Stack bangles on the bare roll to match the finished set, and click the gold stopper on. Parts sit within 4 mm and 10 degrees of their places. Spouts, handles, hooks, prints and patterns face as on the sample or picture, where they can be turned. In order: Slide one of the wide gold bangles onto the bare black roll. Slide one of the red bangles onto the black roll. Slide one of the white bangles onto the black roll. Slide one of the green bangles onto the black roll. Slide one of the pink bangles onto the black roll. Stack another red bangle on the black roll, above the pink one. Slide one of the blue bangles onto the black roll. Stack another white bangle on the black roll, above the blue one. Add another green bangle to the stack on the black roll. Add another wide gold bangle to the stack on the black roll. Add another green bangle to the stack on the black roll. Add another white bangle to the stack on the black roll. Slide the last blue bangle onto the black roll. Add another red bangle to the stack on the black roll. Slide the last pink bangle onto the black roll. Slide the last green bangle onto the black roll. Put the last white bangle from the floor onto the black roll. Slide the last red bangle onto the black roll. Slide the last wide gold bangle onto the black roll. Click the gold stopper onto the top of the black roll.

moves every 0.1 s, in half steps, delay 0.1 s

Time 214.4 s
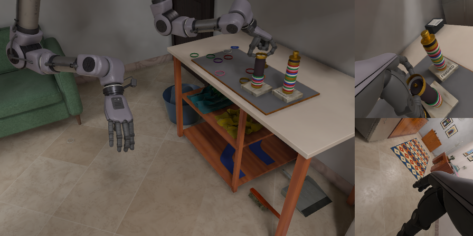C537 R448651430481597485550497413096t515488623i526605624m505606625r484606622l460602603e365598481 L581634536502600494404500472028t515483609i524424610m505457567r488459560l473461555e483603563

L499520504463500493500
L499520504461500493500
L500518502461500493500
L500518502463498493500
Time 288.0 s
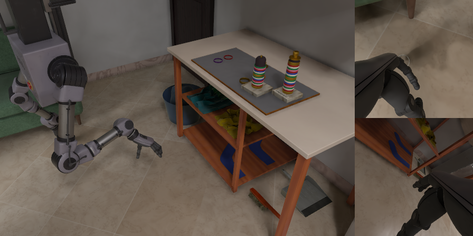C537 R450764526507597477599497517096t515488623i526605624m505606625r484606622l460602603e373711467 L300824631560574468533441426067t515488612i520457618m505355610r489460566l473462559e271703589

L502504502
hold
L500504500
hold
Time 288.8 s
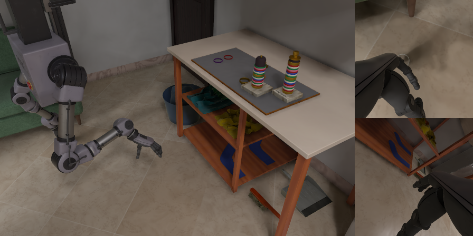C537 R450764527507597477599497517096t515488623i526605624m505606625r484606622l460602603e373711467 L300826632560573468534441427067t515488612i520457618m505355610r489460566l473462559e273704590

L500504500
L500504500500498500500
L500504500
hold
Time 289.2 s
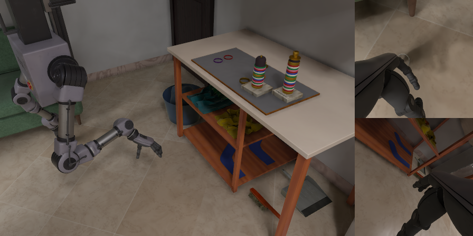C537 R450764527507597477599497517096t515488623i526605624m505606625r484606622l460602603e373711467 L300826632560574468535441427067t515488612i520457618m505355610r489460566l473462559e273704590

L502504500
L502500500m500499499
Lm500497498
Lm500496497
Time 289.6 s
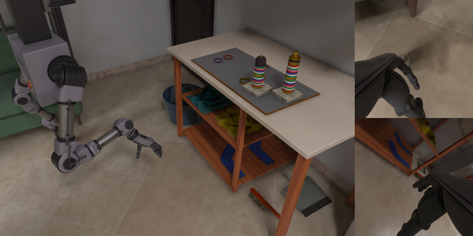C537 R450764527507597477599497517096t515488623i526605624m505606625r484606622l460602603e373711467 L300827632560574469535441427066t515488612i520457618m505356610r489460566l473462559e274705590

hold
Lm500496497
hold
L501498496m500496496
L505494485496500497500
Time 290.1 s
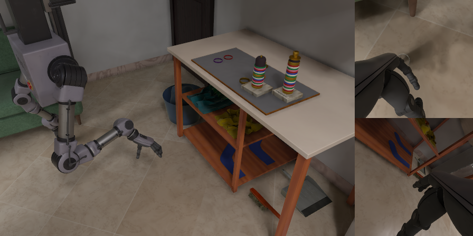C537 R450764526507597477599497517096t515488623i526605624m505606625r484606622l460602603e373711467 L300827632559574469535441427067t515488612i520457618m505354610r489460566l473462559e274705590

L510492467495500495500m500500499
L513492448493500493500m500502502
L519492436494498491500m500503503
L520494432493498493500
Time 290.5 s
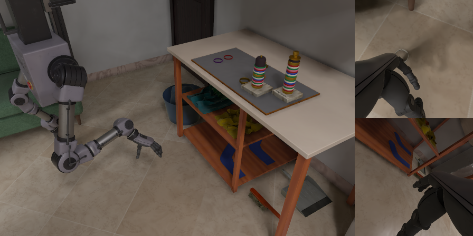C537 R450764527507597477599497517096t515488623i526605624m505606625r484606622l460602603e373711467 L302825624562571466533437429068t515488612i520457618m505353608r489460566l473462559e272703586

L522494435493496493500
L521494437491496492500
L521492439491496492500
L521492437491494492500
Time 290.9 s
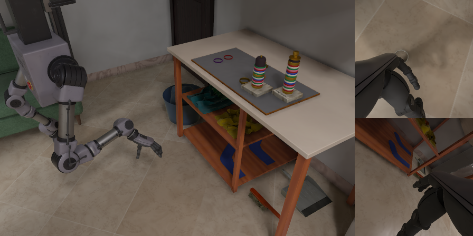C537 R450764527507597477599497517096t515488623i526605624m505606625r484606622l460602603e373711467 L307824610567566465532432434067t515488612i520457618m505354609r489460566l473462559e271702578

L521492439493494493500
L521494437493494495500
L517488450495496495500
L506480475497500495500
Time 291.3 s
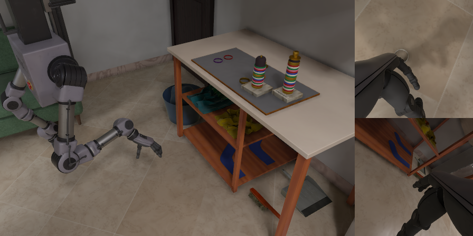C537 R450764527507597477599497517096t515488623i526605624m505606625r484606622l460602603e373711467 L311822597571561464532427439067t515488612i520457618m505354609r489460566l473462559e271700569

L496472497501502494500
L491468506503504494500
L493472507503504496500
L498486502
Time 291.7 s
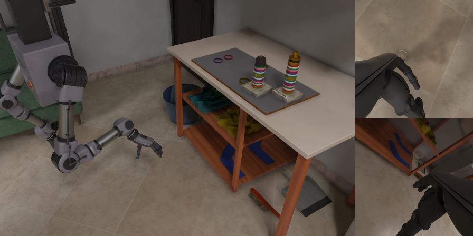C537 R450764527507597477599497517096t515488623i526605624m505606625r484606622l460602603e373711467 L311816596572559464528427438067t515488612i520457618m505354609r489460566l473462559e267696567

hold
hold
hold
Lt500487498i502485496m500547517
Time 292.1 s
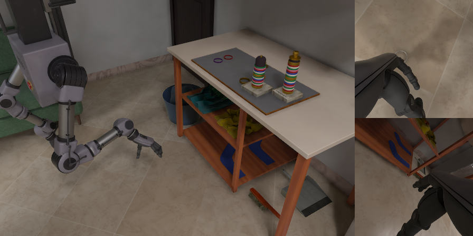C537 R450764526507597477599497517096t515488623i526605624m505606625r484606622l460602603e373711467 L311815595572558463527427438067t515488612i520457618m505354609r489460566l473462559e266695566

Lt500491498i503476494m500591497
Lt500495497i502475494m500594463
Lt500504498i502482497
Lt500508502i501485501
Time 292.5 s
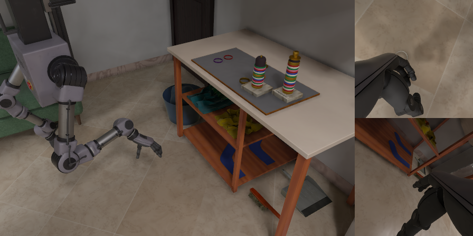C537 R450764527507597477599497517096t515488623i526605624m505606625r484606622l460602603e373711467 L311815596572558463527427438022t515479609i523433611m505451595r489460566l473462559e266695566

Lt500510507i501487506m500503492
Lt500511512i501489510m500500494
Lt500510512i501488512
Lt500511508
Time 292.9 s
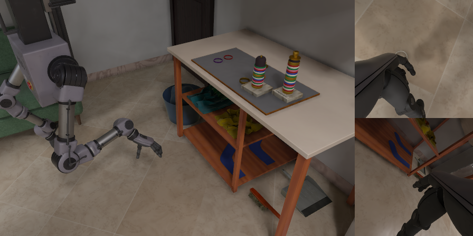C537 R450764527507597477599497517096t515488623i526605624m505606625r484606622l460602603e373711467 L311815596572558463527427438040t515492618i524417619m505457576r489460566l473462559e266695567

Lt500509504i501488504
Lt500511501
Lt500510500i501488500
Lt501508499i501491499
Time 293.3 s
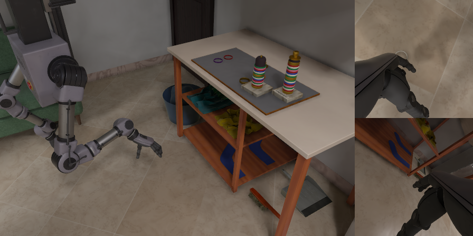C537 R450764527507597477599497517096t515488623i526605624m505606625r484606622l460602603e373711467 L311815596572558463527427438060t515504624i525403626m505456574r489460566l473462559e266695566

Lt501505499
Lt500503499
L500500502t500496501i500504501
L494504509499502508500t499492501i499508501
L488510520495502515500t500488501i499510501
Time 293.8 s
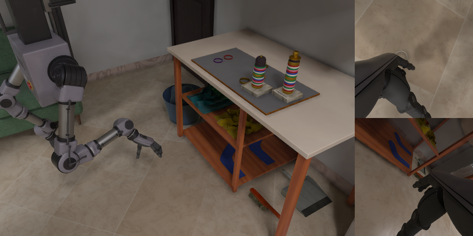C537 R450764527507597477599497517096t515488623i526605624m505606625r484606622l460602603e373711467 L311815596572558463527427438069t515510623i526396625m505456574r489460566l473462559e266695567

L483516529494500523500t500488499i499510500
L479520539494498532500t500489494i499510497
L479522541500494536500t500490489i499510492
L479520537504490537500t500492489i499510488
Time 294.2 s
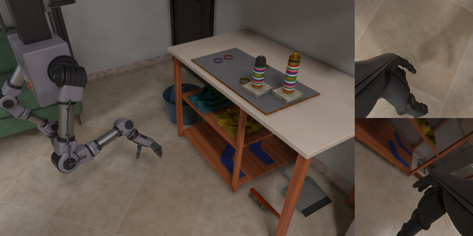C537 R450764527507597477599497517096t515488623i526605624m505606625r484606622l460602603e373711467 L307818601562568461539430440047t515495623i524410625m505456574r489460566l473462559e268697568

L483520529508488536500t500496493i500504493
L485522526510486534500t500497495i500504493
L488524522512486535500t500496499i500504500
L491524519514484533500t500500499i500500499
